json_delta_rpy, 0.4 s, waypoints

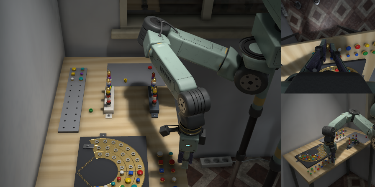R 475 254 852, 0 1 -100, 17 98 1, 11. Camera 652 953 1731, -4 -76 -65, -100 3 2

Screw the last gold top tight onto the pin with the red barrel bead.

{"arm": {"position": {"x": 2.6, "y": -83.5, "z": 39.7}, "rotation": {"roll": -0.4, "pitch": -0.1, "yaw": 27.2}, "grip": 0.00}}
